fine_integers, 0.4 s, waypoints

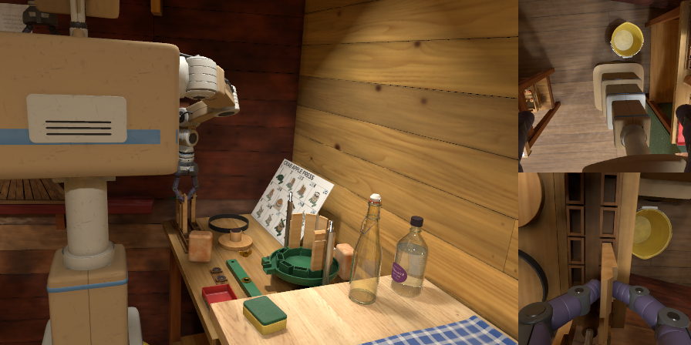R 431 -324 966, 1 0 -100, -3 100 0, 4, tips 0 -9 145, 0 11 146. L 391 123 1452, 0 0 -100, 0 -100 0, 126, tips 0 75 146, 0 -74 147. Base. Camera -1060 -62 1476, 91 -34 -25, -33 -94 6
43145,-32420,96643,-493,31323,-26,354,0,-897,14548,0,1116,14624,39078,12318,145161,-31401,6,33,12610,0,7455,14602,0,-7406,14654,0,0,0

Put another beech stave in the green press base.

38080,-36352,101594,-2178,31355,93,0,0,1071,13480,0,-1879,12823,39040,12300,145168,-31389,4,26,12610,0,7455,14602,0,-7406,14654,0,-10,4
